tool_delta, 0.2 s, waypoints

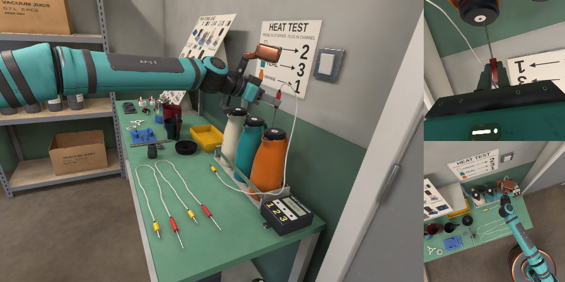R 211 189 707, 93 34 16, -17 0 99, 14. Camera 552, 2 43 90, 100 -5 0

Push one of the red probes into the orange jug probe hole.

R508493512500500500486
